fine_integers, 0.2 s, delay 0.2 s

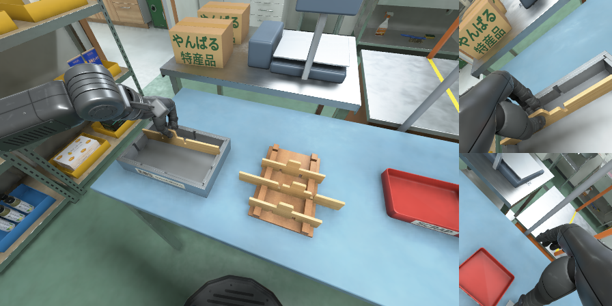R 399 -435 303, 0 0 -100, 100 0 0, 96, tips 15 -12 123, 21 106 124, 4 106 125, -13 107 122, -28 104 102. L 506 232 84, 4 -3 -100, -98 19 -5, 2, tips 14 -38 124, 20 -54 126, 4 -55 126, -12 -48 122, -27 -50 109. Base. Camera 161 12 450, 62 11 -78, 14 -99 -2
39894,-43493,30338,-22203,-22199,29,9600,1497,-1205,12306,2110,10566,12424,395,10633,12532,-1254,10669,12163,-2814,10436,10223,50579,23238,8409,-19865,24166,-798,173,1443,-3756,12439,2036,-5365,12630,382,-5493,12561,-1249,-4765,12194,-2726,-4969,10938,0,0,0

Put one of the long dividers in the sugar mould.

39897,-43520,30328,-22198,-22194,11,9600,1492,-1200,12307,2112,10562,12425,393,10631,12533,-1256,10666,12164,-2815,10434,10224,50484,23103,7189,-19863,24187,-834,0,1759,-4765,12138,2042,-4562,12322,407,-5229,12430,-1249,-4758,12194,-2717,-4967,10939,16,1,0
